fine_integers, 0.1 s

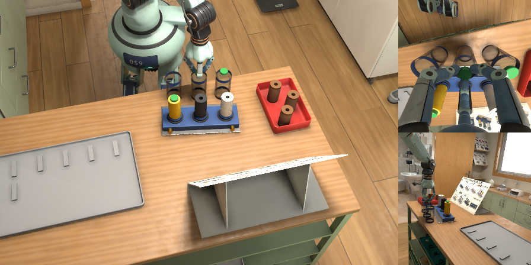R 270 266 133, 0 -1 -100, 36 93 -1, 24, tips 0 -19 146, 18 10 146, -18 10 146. Base. Camera 1308 361 1276, -56 -5 -83, -10 99 1
26976,26587,13347,5786,30870,-105,2380,0,-1921,14601,1762,1011,14635,-1762,986,14636,0,0,0

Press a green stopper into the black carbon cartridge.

27026,26577,13399,5786,30870,-105,874,0,-1526,14440,1270,788,14445,-1196,713,14416,-12,18,0
